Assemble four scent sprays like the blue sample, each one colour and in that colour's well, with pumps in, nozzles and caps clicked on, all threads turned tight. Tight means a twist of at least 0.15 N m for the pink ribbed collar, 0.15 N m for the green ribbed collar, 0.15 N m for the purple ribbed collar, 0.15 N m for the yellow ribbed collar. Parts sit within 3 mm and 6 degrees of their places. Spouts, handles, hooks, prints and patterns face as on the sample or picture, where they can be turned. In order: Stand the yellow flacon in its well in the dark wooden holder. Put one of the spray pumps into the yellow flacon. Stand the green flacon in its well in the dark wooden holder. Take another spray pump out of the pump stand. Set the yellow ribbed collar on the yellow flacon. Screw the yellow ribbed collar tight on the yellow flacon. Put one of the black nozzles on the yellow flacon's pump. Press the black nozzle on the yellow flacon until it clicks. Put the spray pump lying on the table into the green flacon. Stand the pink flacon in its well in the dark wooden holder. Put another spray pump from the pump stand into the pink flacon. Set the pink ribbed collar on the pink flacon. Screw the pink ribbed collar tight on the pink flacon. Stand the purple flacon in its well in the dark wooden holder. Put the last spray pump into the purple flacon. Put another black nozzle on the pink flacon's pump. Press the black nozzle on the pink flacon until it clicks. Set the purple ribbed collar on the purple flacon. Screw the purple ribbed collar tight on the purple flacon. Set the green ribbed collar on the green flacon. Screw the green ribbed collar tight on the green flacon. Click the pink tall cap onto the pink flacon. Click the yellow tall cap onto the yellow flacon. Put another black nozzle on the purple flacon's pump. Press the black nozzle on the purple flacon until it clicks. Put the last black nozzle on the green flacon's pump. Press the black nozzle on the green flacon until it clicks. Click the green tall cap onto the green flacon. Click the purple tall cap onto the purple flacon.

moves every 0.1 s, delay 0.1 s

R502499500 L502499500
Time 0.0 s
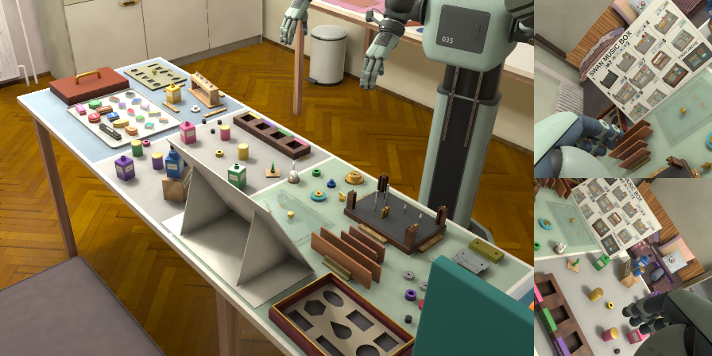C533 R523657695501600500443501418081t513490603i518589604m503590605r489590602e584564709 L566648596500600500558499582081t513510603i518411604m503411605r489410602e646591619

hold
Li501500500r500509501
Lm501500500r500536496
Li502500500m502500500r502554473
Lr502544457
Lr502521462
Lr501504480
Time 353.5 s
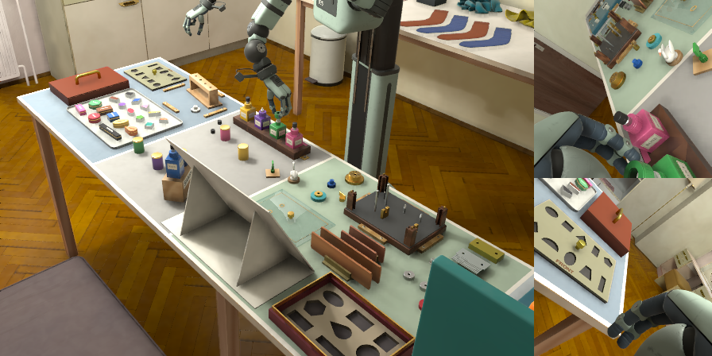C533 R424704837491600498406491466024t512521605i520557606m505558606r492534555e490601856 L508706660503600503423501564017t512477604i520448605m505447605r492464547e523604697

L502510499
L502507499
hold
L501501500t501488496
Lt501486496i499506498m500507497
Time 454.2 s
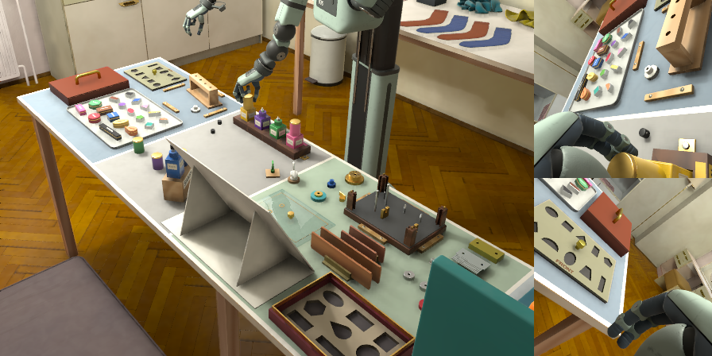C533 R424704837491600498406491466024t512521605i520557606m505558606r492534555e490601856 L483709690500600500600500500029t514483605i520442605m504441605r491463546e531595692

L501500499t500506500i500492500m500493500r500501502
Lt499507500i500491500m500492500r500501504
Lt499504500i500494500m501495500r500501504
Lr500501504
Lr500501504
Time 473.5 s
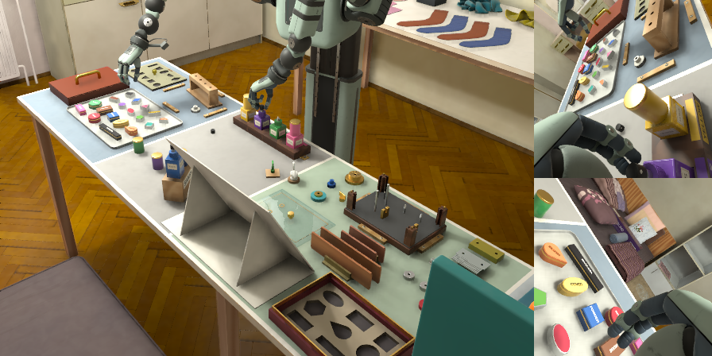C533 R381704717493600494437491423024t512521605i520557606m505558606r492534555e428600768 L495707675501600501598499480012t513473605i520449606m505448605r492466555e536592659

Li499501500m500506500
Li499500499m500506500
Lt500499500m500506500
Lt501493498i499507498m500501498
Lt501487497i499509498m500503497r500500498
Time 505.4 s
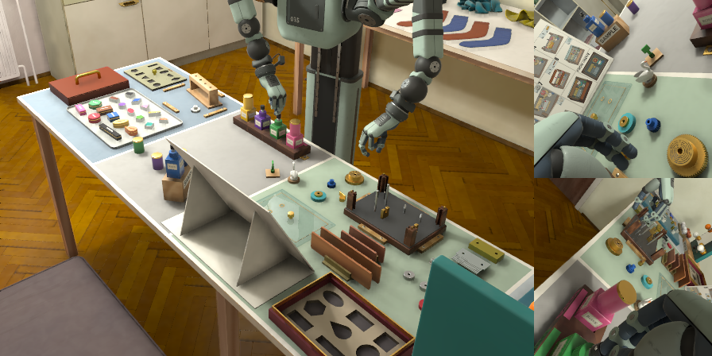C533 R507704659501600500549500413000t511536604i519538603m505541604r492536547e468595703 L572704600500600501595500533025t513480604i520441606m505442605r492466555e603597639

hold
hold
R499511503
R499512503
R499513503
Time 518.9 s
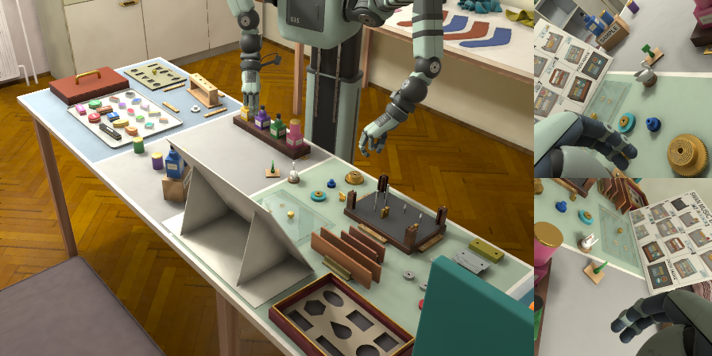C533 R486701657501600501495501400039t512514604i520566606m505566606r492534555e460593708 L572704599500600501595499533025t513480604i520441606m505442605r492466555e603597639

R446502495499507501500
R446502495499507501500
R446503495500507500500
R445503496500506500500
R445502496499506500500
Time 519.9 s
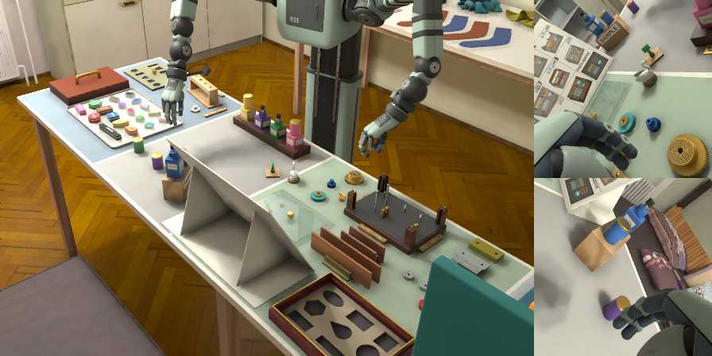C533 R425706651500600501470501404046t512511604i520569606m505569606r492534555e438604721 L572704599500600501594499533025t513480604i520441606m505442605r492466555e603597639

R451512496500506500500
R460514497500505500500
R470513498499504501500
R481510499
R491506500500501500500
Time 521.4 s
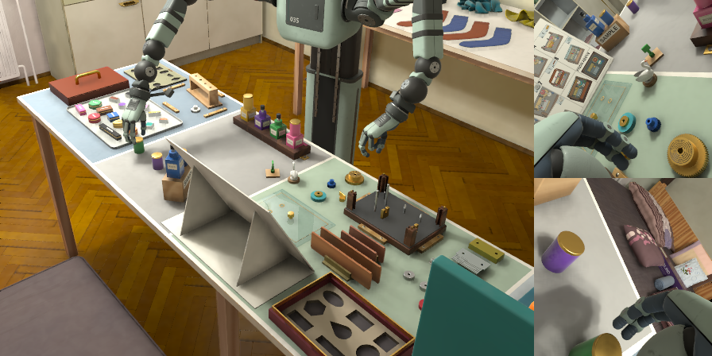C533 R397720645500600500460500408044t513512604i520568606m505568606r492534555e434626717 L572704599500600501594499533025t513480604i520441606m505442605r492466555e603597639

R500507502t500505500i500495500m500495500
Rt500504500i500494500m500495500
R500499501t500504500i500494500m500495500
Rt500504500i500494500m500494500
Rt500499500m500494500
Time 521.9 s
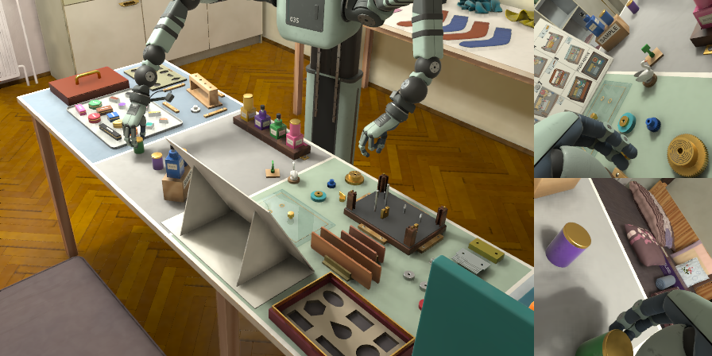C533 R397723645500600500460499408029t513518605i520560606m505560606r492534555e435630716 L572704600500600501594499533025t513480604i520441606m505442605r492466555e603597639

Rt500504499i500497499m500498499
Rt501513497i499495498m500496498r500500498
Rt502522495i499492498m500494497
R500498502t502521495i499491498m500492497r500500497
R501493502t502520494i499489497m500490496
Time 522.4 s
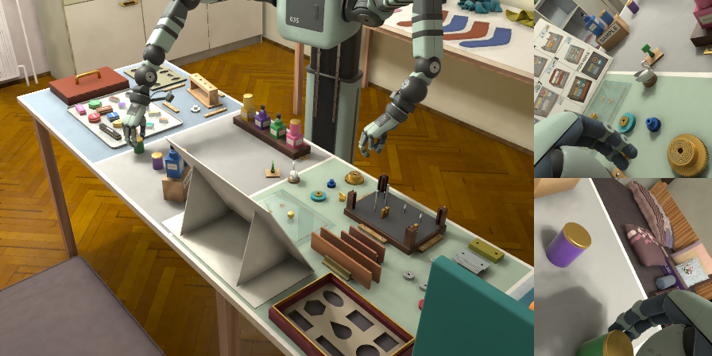C533 R397723645500600500460500408026t513520604i520558605m505559605r492534554e435630716 L572704599500600501594499533025t513480604i520441606m505442605r492466555e603597639

R502486502r500500498
R506476502500499500500r500500498
R512467503500498500500r500500498e499472508
R523463505500497500500
R532463506500495500500r500500498
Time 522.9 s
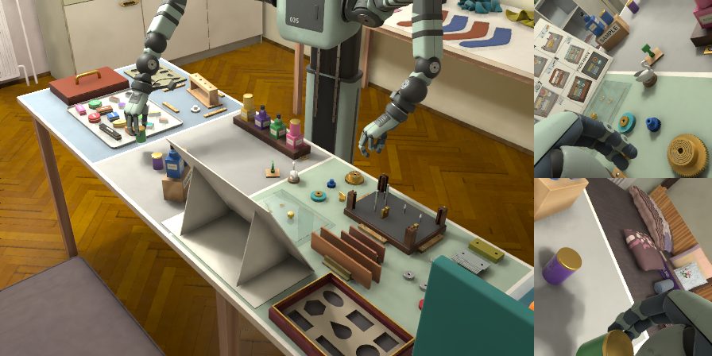C533 R401712646499600500462499408026t513520604i520557605m505558605r492534551e434620718 L572704599500600501594499533025t513480604i520441606m505442605r492466555e603597639

R540468506500494500500
R546475507500493500500
R550482507500492500500r500501498
R552487508500492499500
R553491508500492499500
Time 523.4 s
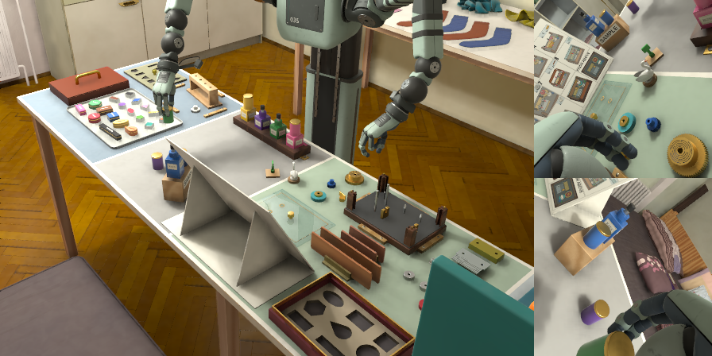C533 R426698649499600499474499403025t513520604i520557605m505558605r492535548e439601723 L572704600500600501594499533025t513480604i520441606m505442605r492466555e603597639

R554494508500492500500
R554495508500491500500r499501499
R554495508500491500500e513490494
R555494508500492500500e514490492
R554494509500492499500
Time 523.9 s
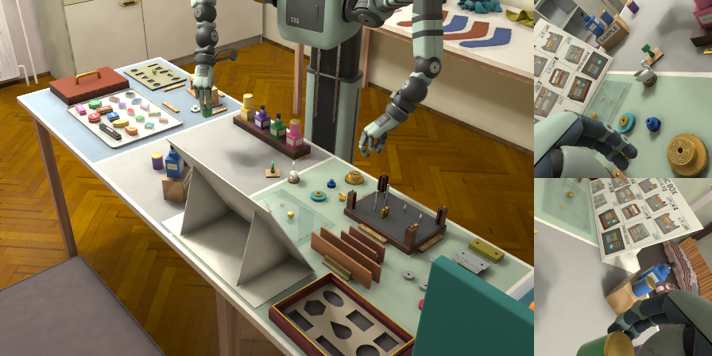C533 R456694653499600499490499401025t513520604i520557605m505558605r491536547e446592722 L572704599500600501594499533025t513480604i520441606m505442605r492466555e603597639

R554495508500492499500
R555495508500491500500
R554494508500491500500
R554495508500492500500
R551496508500492500500
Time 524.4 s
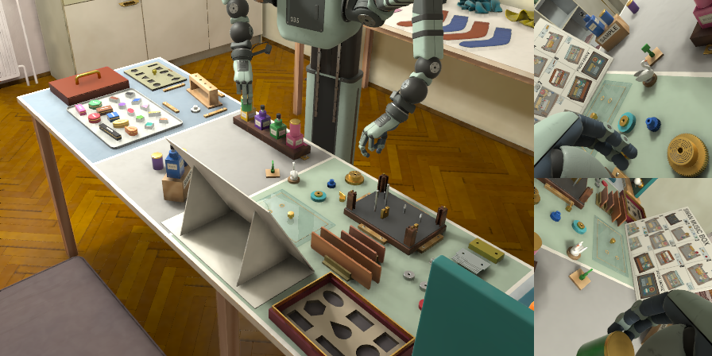C533 R486691656500600499506499400025t513520604i520557605m505558605r491536546e458586716 L572704599500600501594499533025t513480604i520441606m505442605r492466555e603597639

R547499508500493499500
R538503507500494499500
R527506505500496500500
R514507503500498500500
R506507502
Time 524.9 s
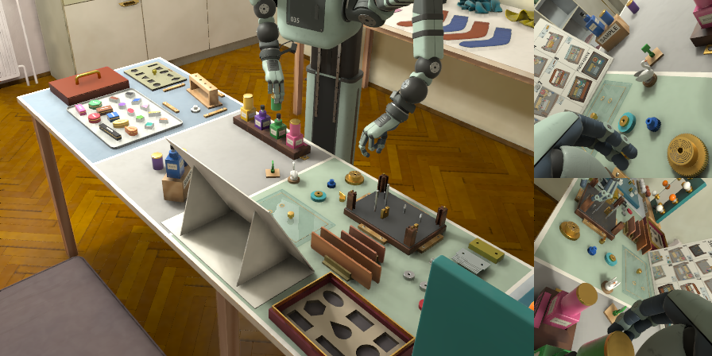C533 R507693659500600499517499401025t513520604i520557605m505558605r491536546e473585708 L572704599500600501594499533025t513480604i520441606m505442605r492466555e603597639

hold
hold
hold
hold
R500501501t503528490i498486496m499486495
R500503502499500501500t503532487i498484495m499484494
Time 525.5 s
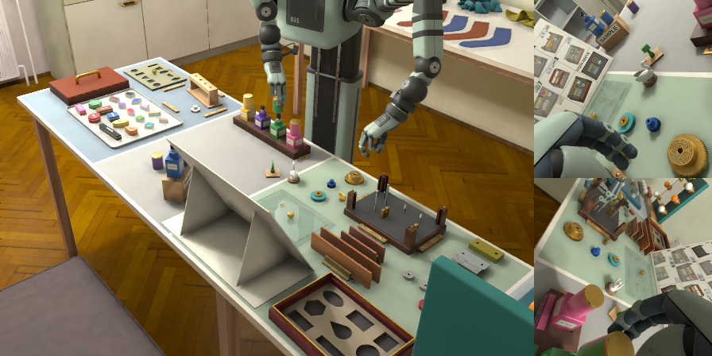C533 R508694659500600499517499401025t513520604i520557605m505558605r491536546e474586707 L572704600500600501595499533025t513480604i520441606m505442605r492466555e603597639

R501506503t504533487i497483495m499483494
R501509503m500483493
R500512502499500500500
R500514501
R500515501
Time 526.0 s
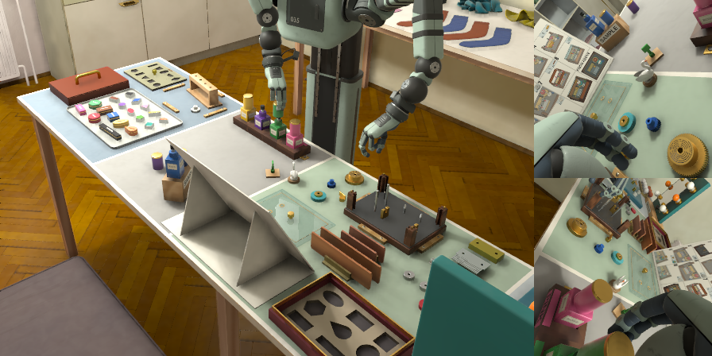C533 R508699660499600497517498401024t513520604i519556606m505558605r491536546e475589704 L572704599500600501594499533025t513480604i520441606m505442605r492466555e603597639

R500516502
R500515502
R500514501
R499513501e495515493
R499512502e491516494
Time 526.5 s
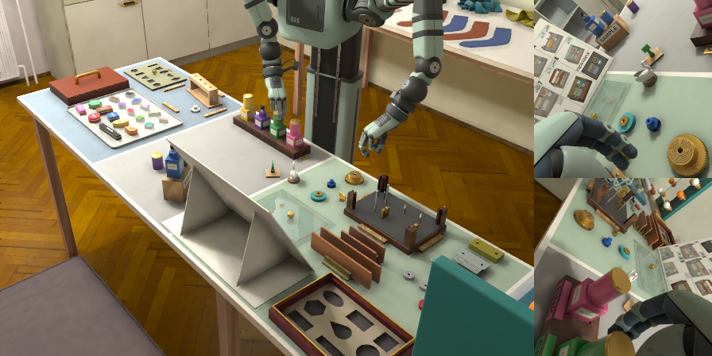C533 R508707659499600497517497401024t514520604i519556606m505557605r491536546e475597699 L572704600500600501594499533025t513480604i520441606m505442605r492466555e603597639

R499513502e491517494
R499513502e492515495
R498508502e495510498
R498503502e498503500
R498497502501500501500e500497501
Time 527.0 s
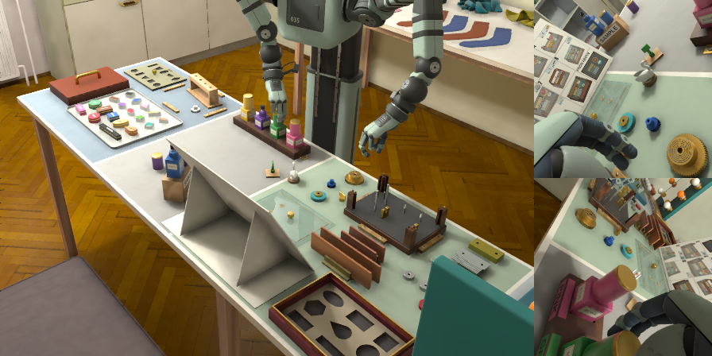C533 R508709659499600497517497402024t515520605i519555605m506557604r491536546e471601698 L572704600500600501594500533025t513480604i520441606m505442605r492466555e603597638

R498492502
R500490502
R500491503
hold
hold
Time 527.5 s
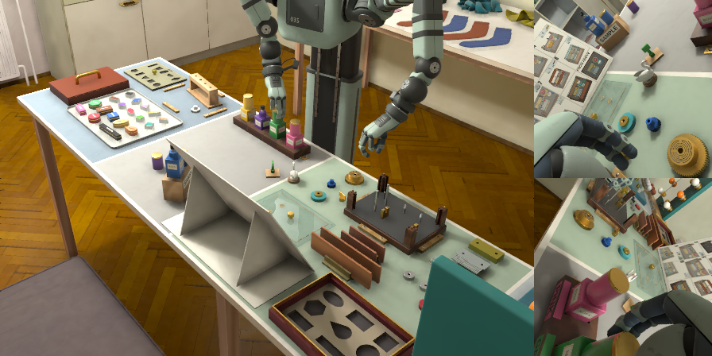C533 R508706660499600497517498401024t515520605i519555605m506557605r491536546e471598699 L572704599500600501594499533025t513480604i520441606m505442605r492466555e603597639

R500498501
hold
hold
R500503502
R500507502t501526491i499488496m499488496
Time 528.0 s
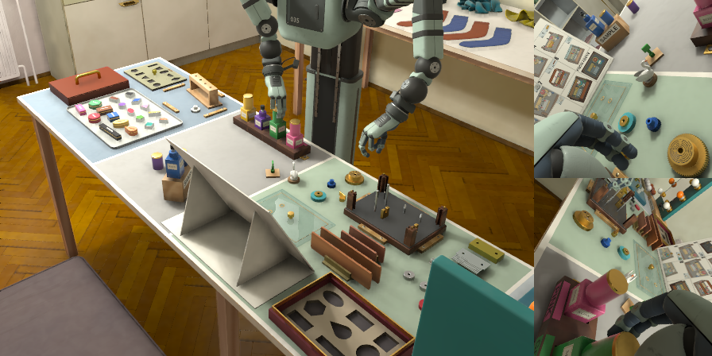C533 R508706659499600497517498401024t515520605i519555605m506557605r491536546e471597700 L572704599500600501594499533025t513480604i520441606m505442605r492466555e603597639

R500508501t500509498i500496499m500496499
R499506501t500499500i500501500m501500500
R499503502m500501500
Ri499501500
Rt500500499m500501500
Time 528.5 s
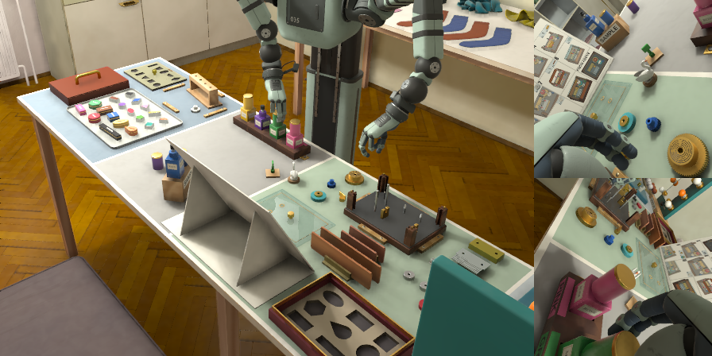C533 R508709660499600498517498401028t515517605i519557605m506559605r491536546e471600698 L572704599500600501594499533025t513480604i520441606m505442605r492466555e603597639

R500500501t500498500i500503500m500502500
Rt499494500i500508500m500507500r500499503
Rt498492500i500511500m500509500r500499504
Rt498495500i501507500m500507500r501499504
Rt499498500m500502500r501499505
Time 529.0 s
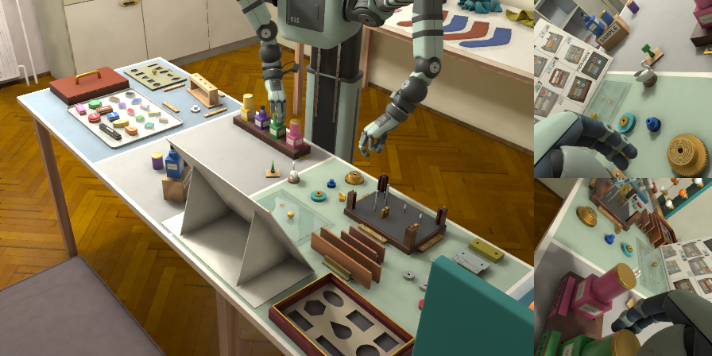C533 R508709660499600498517498401042t514511605i519566606m506567605r491535550e471600698 L572704599500600501595499533025t513480604i520441606m505442605r492466555e603597639

R500495501t499501500r500499504
R500490501r500499504
R499483501
R496479501
R488479497500502500500
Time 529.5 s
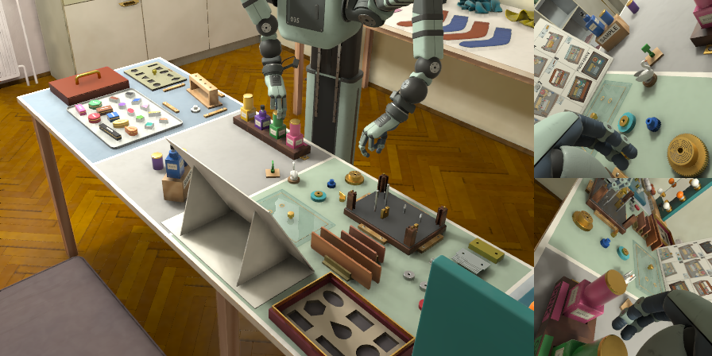C533 R508704659499600498517498401043t513511605i520567606m506567605r492534555e471597700 L572704599500600501594499533025t513480604i520441606m505442605r492466555e603597639

R479482493500504500500t500499500i500501500m500501500
R467490488500506500500
R457498484500508500500
R452503482500509499500t500499500i500501500
R449505482500509499500
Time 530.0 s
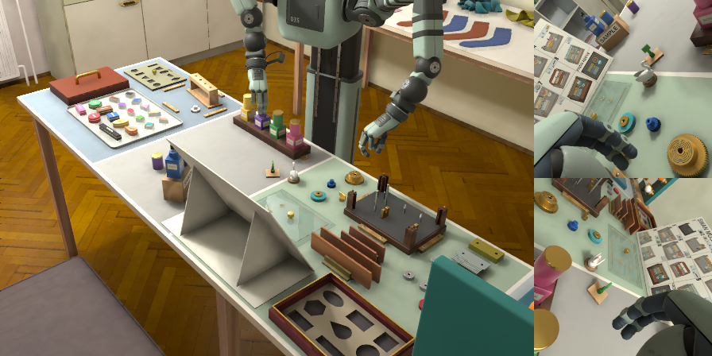C533 R491698653498600498506498400045t513511605i520568606m506568605r492534555e463592707 L572704599500600501594499533025t513480604i520441606m505442605r492466555e603597639

R449506482500509500500
R450506481500510500500
R449506481500510500500e483517503
R449506481500509500500e484518502
R449506482500509500500e487518499
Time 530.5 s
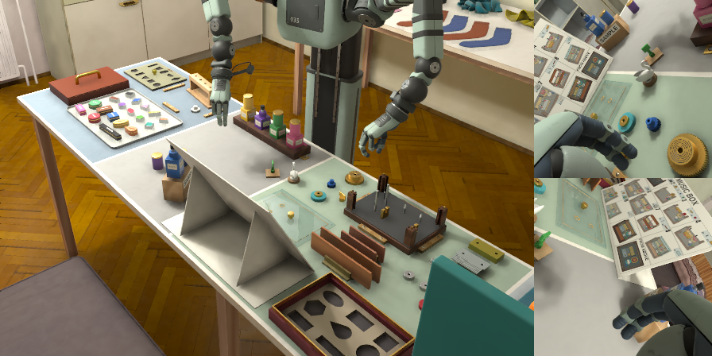C533 R463702642499600499488499401045t513510605i520568606m506568605r492534555e452599710 L572704599500600501594500533025t513480604i520441606m505442605r492466555e603597639

R449506481500509500500
R449507481500510500500
R450508482500510500500
R451510482500509500500
R454512483499508500500
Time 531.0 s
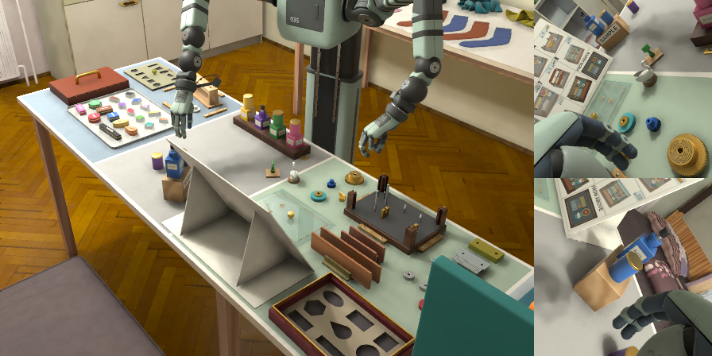C533 R435707631500600500471500404045t513510605i520568606m506568605r492534555e446610709 L572704599500600501594499533025t513480604i520441606m505442605r492466555e603597639

R461514486499507500500
R470513489499506500500
R481510493499504500500
R490507498
R496503501500501501500
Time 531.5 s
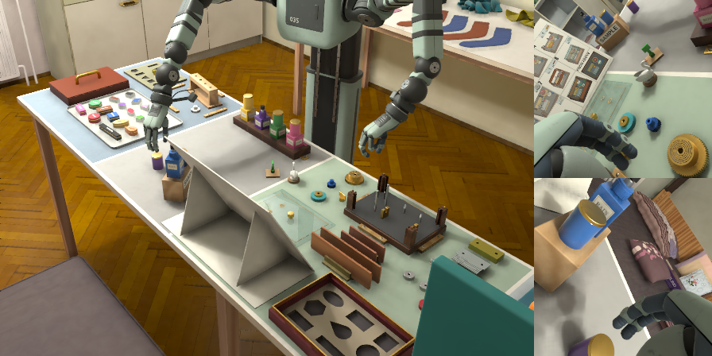C533 R418714624500600500461500408045t513510605i520568606m506568605r492534555e446625704 L572704599500600501594499533025t513480604i520441606m505442605r492466555e603597639

hold
hold
R499501499
R497505497
R497512496
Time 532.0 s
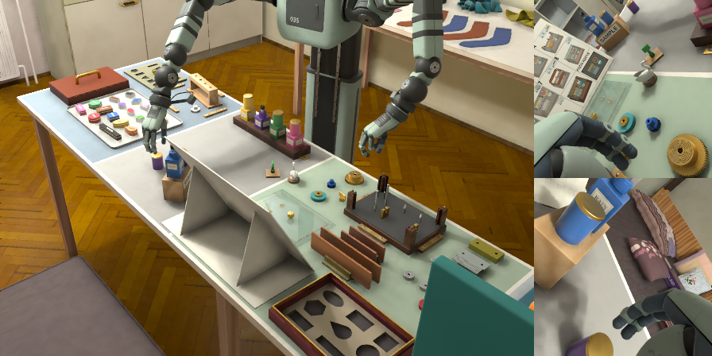C533 R417715623500600500460500408045t513510605i520568606m506568605r492534555e447627703 L572704600500600501594500533025t513480604i520441606m505442605r492466555e603597639

R497517496t500502500i500498500m500498500
R498517498t500505500i500495500m500495500
R499513500499500499500
R500507501t500505500i500495500m500495500
Rt500504500i500494500m500495500
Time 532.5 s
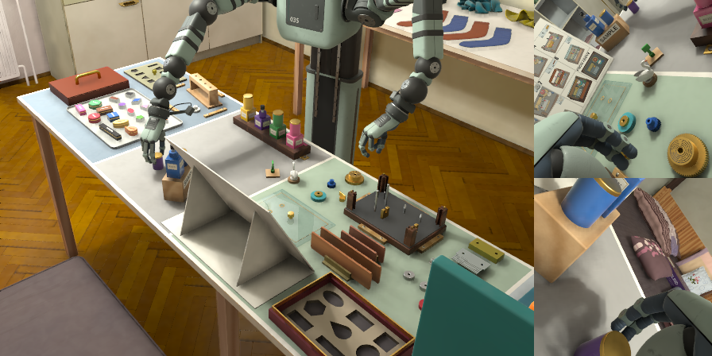C533 R416723621500600500460500408037t513514605i520564606m506564605r492534555e449638701 L572704599500600501594499533025t513480604i520441606m505442605r492466555e603597639

Rt500504500i500494500m500495500
Rt500504500i500494500m500495500
Rt500501500i500494500m500495500
Rt500503499i500497499m500499499
Rt501512497i499495498m499496498r500500499
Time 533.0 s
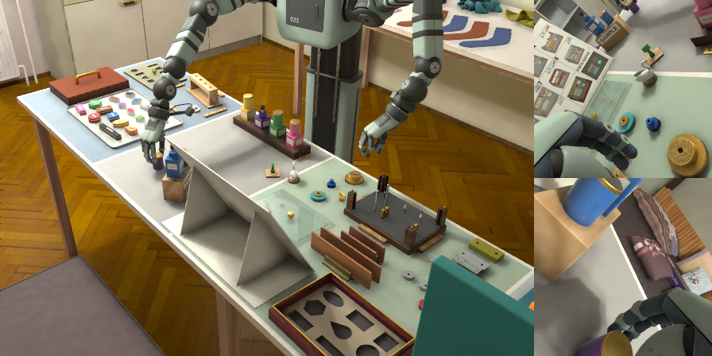C533 R416723621500600499460500408028t513516605i520557606m506558606r492534555e449639701 L572704599500600501594499533025t513480604i520441606m505442605r492466555e603597639

Rt502520495i499493497m499494497r500500497
Rt502521494i498491497m499492497
Ri498490497m500491497
R500499503t501519495r500500498
Ri499489497r500500498
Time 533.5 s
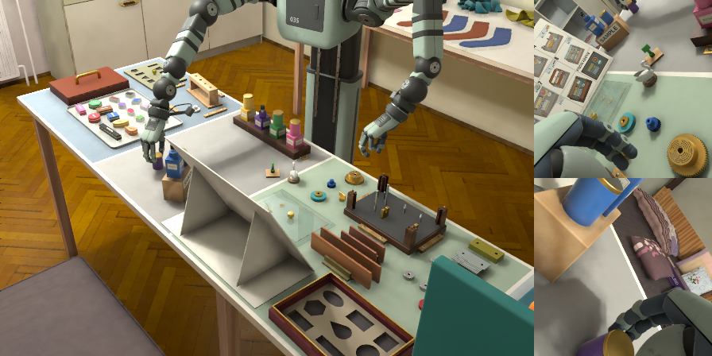C533 R416723621500600500460500408025t513520604i520557605m505558605r492534552e449639701 L572704599500600501594499533025t513480604i520441606m505442605r492466555e603597639

Rr500500498
hold
Rr500500498
hold
R501495502
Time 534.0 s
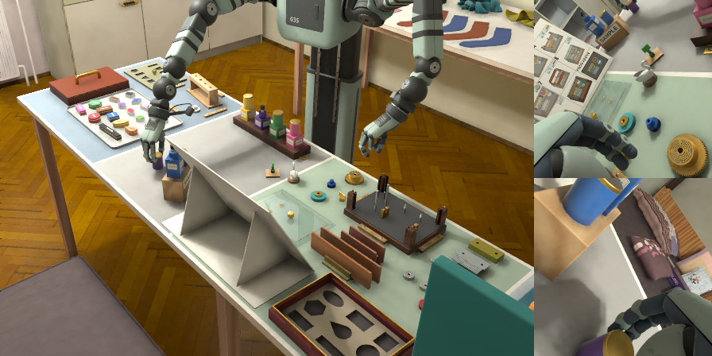C533 R416723622500600499460500408025t512519604i521557605m505558605r492534549e449638702 L572704599500600501594499533025t513480604i520441606m505442605r492466555e603597639

R501490502r500501499
R503481504
R507472507500499500500
R513466512500498500500
R521464517500497500500t502519495r500501499
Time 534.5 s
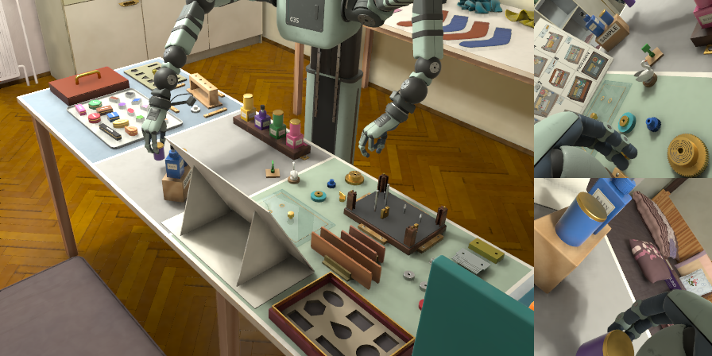C533 R418714623500600499461500408025t512519604i521557605m505558605r492535548e447629703 L572704599500600501594499533025t513480604i520441606m505442605r492466555e603597639

R529465521500495500500e495457516
R535471525500495500500e497461518
R539478527500494500500e500466517
R541484529501494500500
R543489530501493499500
